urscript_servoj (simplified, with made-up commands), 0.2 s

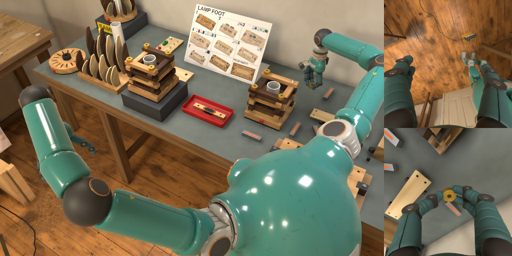R joints 81 97 -81 75 106 -80 13, 429 -591 113, -1 0 -100, 95 -31 -1, 16, tips 0 -16 144, 12 15 146, -12 18 146. L joints -6 138 19 77 136 -95 93, 401 457 358, 0 -1 -100, 0 -100 1, 126, tips 0 75 145, 12 -74 147, -12 -74 147. Torso joints 471. Base. Camera -316 449 1112, 60 -34 -73, -53 -84 -5
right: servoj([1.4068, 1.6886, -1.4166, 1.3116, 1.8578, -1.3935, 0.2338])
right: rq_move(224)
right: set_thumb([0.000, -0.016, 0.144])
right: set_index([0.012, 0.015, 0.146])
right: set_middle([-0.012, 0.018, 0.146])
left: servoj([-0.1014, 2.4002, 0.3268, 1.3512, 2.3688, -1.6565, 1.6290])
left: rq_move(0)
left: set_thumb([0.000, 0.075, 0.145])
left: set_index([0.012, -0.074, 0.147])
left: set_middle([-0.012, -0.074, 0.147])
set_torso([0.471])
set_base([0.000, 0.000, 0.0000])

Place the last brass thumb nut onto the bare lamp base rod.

right: servoj([1.4891, 1.7020, -1.4520, 1.3072, 1.8585, -1.4433, -0.2199])
right: rq_move(253)
right: set_thumb([0.000, 0.001, 0.137])
right: set_index([0.012, 0.004, 0.141])
right: set_middle([-0.012, 0.003, 0.140])
left: servoj([-0.1059, 2.4015, 0.3273, 1.3508, 2.3700, -1.6544, 1.6282])
set_base([0.000, 0.000, -0.0002])
